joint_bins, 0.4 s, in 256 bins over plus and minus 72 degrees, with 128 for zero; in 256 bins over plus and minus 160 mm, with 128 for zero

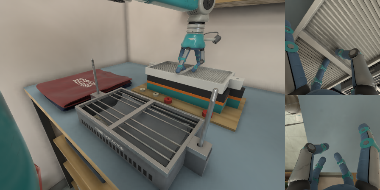R joints 86 44 -59 110 97 -101 121, 397 -115 229, 0 0 -100, 80 -61 0, 20, tips 0 -20 123, 75 0 122, 0 14 124, -32 0 123. L joints 83 40 -81 43 -83 83 -66, 624 316 108, -1 0 -100, 10 -99 0, 23, tips 0 17 122, 96 0 108, 0 -19 125, -95 0 110. Torso joints 428. Base. Head 47 27. Camera 139 67 251, 61 65 -45, 73 -68 0

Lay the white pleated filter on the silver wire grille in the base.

128 128 128 128 128 128 128 42 128 128 128 128 128 128 128 128 128 128 128 128 128 128 128 128 128 128 128 37 128 128 128 128 128 128 128 136 127 128 128 128 128 128 128 128 128 128
